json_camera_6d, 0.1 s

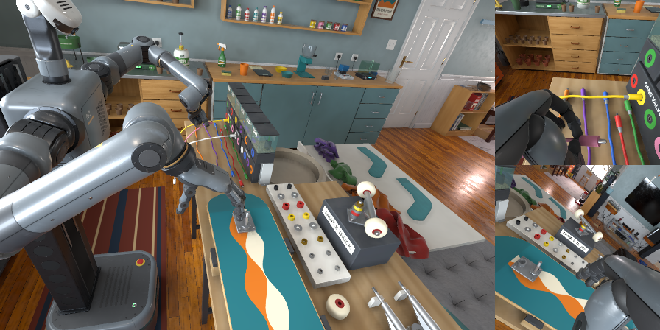R -82 90 554, -12 82 56, 97 -2 24, 96, tips 17 -13 122, 29 106 123, 6 107 125, -18 107 121. L -197 -189 1239, 45 65 61, 60 29 -75, 0, tips 15 -38 107, 24 -53 109, 6 -45 63, -14 -43 56. Base. Camera 1570, 12 -82 -56
{"right": {"position": [-0.082, 0.090, 0.554], "rotation": [-0.210, -0.570, 0.794, 0.970, -0.022, 0.241], "gripper": 0.096, "thumb": [0.017, -0.013, 0.122], "index": [0.029, 0.106, 0.123], "middle": [0.006, 0.107, 0.125], "ring": [-0.018, 0.107, 0.121]}, "left": {"position": [-0.197, -0.189, 1.239], "rotation": [0.656, -0.709, 0.259, 0.602, 0.286, -0.745], "gripper": 0.000, "thumb": [0.015, -0.038, 0.107], "index": [0.024, -0.053, 0.109], "middle": [0.006, -0.045, 0.063], "ring": [-0.014, -0.043, 0.056]}, "base": [0.000, 0.000, 0.000]}

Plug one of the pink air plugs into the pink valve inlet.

{"right": {"position": [-0.082, 0.090, 0.554], "rotation": [-0.208, -0.571, 0.794, 0.970, -0.019, 0.241], "gripper": 0.096, "thumb": [0.017, -0.013, 0.122], "index": [0.029, 0.106, 0.124], "middle": [0.006, 0.107, 0.125], "ring": [-0.018, 0.107, 0.121]}, "left": {"position": [-0.173, -0.169, 1.264], "rotation": [0.656, -0.710, 0.257, 0.602, 0.286, -0.745], "gripper": 0.000, "thumb": [0.019, -0.048, 0.102], "index": [0.024, -0.042, 0.102], "middle": [0.006, -0.045, 0.063], "ring": [-0.014, -0.043, 0.056]}, "base": [0.000, 0.000, 0.000]}
